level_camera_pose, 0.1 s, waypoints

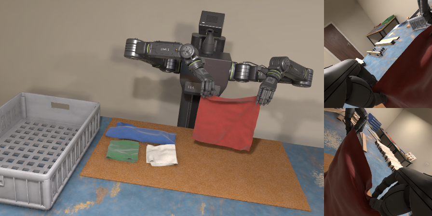R 250 519 1322, 13 98 -16, 61 -21 -77, 0, tips 15 39 102, 17 51 104, 2 38 105, -11 40 102, -24 41 91. L 472 520 1297, -19 97 -17, 46 24 85, 0, tips 12 -33 105, 18 -41 105, 3 -39 106, -10 -38 103, -23 -40 92. Base. Camera 807, 4 41 91, 99 -10 0
R563630581513598484561479423000t500500500i500500500m500500500r500500500l500500500 L618630574481597483546524585000t500500500i500500500m500500500r500500500l500500500 B500500500

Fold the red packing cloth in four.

R562630581t499512494i500492497m502494497r500501500 L618630574480597484546524585000t503477490i498513495m501506497r500499500
